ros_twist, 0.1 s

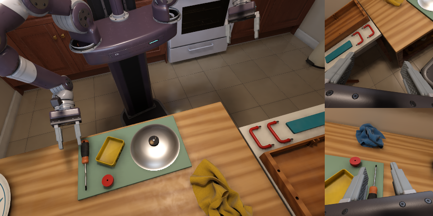R 378 -382 148, 89 -20 -40, -7 -95 31, 46. L 341 382 274, 64 -30 -71, -71 -58 -39, 94. Base. Camera 768 -190 693, -54 24 -81, 47 88 -5

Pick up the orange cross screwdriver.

right_twist: {linear: {x: -0.218, y: 0.000, z: -0.141}, angular: {x: 0.39, y: -0.65, z: -0.11}}
right_gripper: {position: 0.046}
left_twist: {linear: {x: 0.000, y: 0.000, z: 0.000}, angular: {x: 0.00, y: 0.00, z: 0.00}}
left_gripper: {position: 0.094}
cmd_vel: {linear: {x: 0.000, y: 0.000}, angular: {z: 0.00}}
